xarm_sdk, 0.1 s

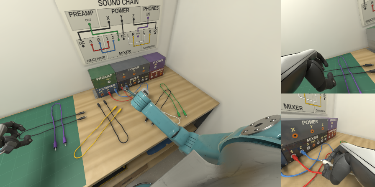R 553 -256 32, 59 17 -79, 28 -96 0, 0, tips 18 35 106, 19 56 108, 6 44 63. L 525 242 119, 38 -28 -88, -90 -32 -29, 12, tips 17 -28 107, 17 -66 108, 6 -44 74. Base. Head -31 45. Camera 151 -42 512, 61 -36 -71, -52 -86 0
right.set_servo_cartesian([553.1, -256.3, 32.3, 179.9, -38.2, 16.2])
right.set_gripper_position(0)
right.move_thumb(17.7, 35.1, 106.3)
right.move_index(18.7, 55.6, 108.0)
right.move_middle(6.1, 44.2, 63.2)
left.set_servo_cartesian([525.2, 241.9, 119.0, -161.8, -22.1, -77.6])
left.set_gripper_position(105)
left.move_thumb(17.5, -28.1, 106.7)
left.move_index(17.5, -66.2, 107.8)
left.move_middle(6.0, -43.6, 73.8)
base.move(0.0, 0.0, 0.0)
head.move(-31.0, 45.0)

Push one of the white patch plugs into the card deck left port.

right.set_servo_cartesian([554.4, -258.8, 34.3, 180.2, -38.0, 15.8])
right.move_thumb(19.8, 49.8, 98.0)
right.move_index(21.7, 40.6, 98.7)
right.move_middle(6.0, 44.1, 63.2)
left.set_servo_cartesian([525.3, 241.6, 119.3, -161.8, -22.1, -77.6])
left.set_gripper_position(103)
left.move_thumb(16.7, -28.0, 106.7)
left.move_index(17.1, -66.4, 107.6)
left.move_middle(5.7, -43.9, 73.8)
head.move(-30.9, 45.0)
